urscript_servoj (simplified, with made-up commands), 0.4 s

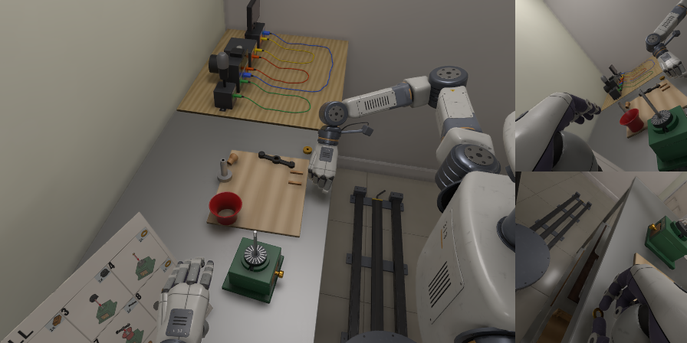R joints 95 93 -106 117 121 -67 -75, 353 -344 11, 0 1 -100, 1 100 1, 3, tips 18 34 106, 18 59 108, 6 44 65, -10 41 58, -21 40 53. L joints 58 52 -38 98 123 -64 -47, 538 149 204, 10 -57 -82, -15 81 -57, 96, tips 15 12 123, 21 -106 124, 4 -106 125, -13 -107 122, -28 -104 102. Torso joints 627. Base. Camera 375 408 835, 17 -67 -72, -97 -24 0
right: servoj([1.6498, 1.6169, -1.8451, 2.0461, 2.1159, -1.1680, -1.3083])
right: rq_move(247)
right: set_thumb([0.018, 0.034, 0.106])
right: set_index([0.018, 0.059, 0.108])
right: set_middle([0.006, 0.044, 0.065])
right: set_ring([-0.010, 0.041, 0.058])
right: set_little([-0.021, 0.040, 0.053])
left: servoj([1.0100, 0.9038, -0.6565, 1.7025, 2.1490, -1.1209, -0.8134])
left: rq_move(0)
left: set_thumb([0.015, 0.012, 0.123])
left: set_index([0.021, -0.106, 0.124])
left: set_middle([0.004, -0.106, 0.125])
left: set_ring([-0.013, -0.107, 0.122])
left: set_little([-0.028, -0.104, 0.102])
set_torso([0.627])
set_base([0.000, 0.000, 0.0000])

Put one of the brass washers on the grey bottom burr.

right: servoj([1.7151, 1.5219, -1.7260, 2.1608, 2.0645, -1.1124, -0.8924])
right: rq_move(255)
right: set_thumb([0.018, 0.034, 0.105])
right: set_index([0.019, 0.055, 0.106])
right: set_middle([0.006, 0.044, 0.067])
right: set_ring([-0.010, 0.041, 0.060])
right: set_little([-0.021, 0.040, 0.054])
left: servoj([1.0095, 0.9037, -0.6565, 1.7018, 2.1492, -1.1209, -0.8144])
